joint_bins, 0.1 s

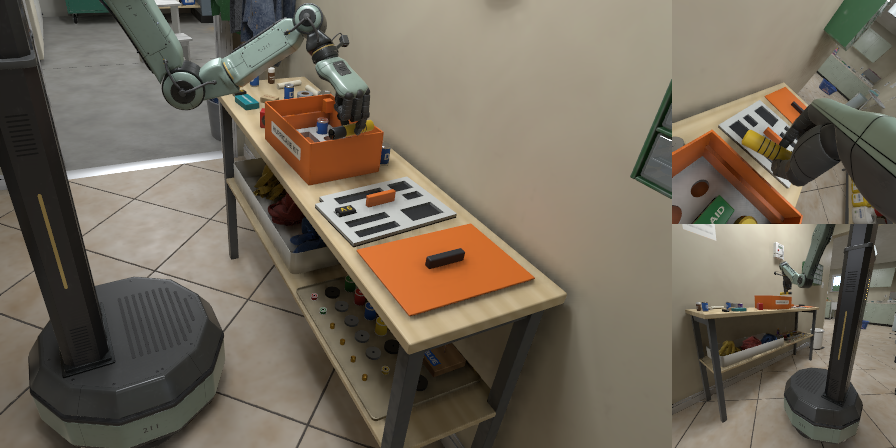R joints 19 20 104 -33 -96 47, 592 -284 967, 6 -6 -100, 23 -97 7, 11, tips 20 36 148, 21 77 150, 8 54 76, -14 51 68. Torso joints 683. Base. Camera -27 -1326 1471, 41 72 -55, 89 -46 6

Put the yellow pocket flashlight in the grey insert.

133 130 115 127 135 136 0 128 128 128 128 128 128 128 128 128 128 128 128 128 128 128 128
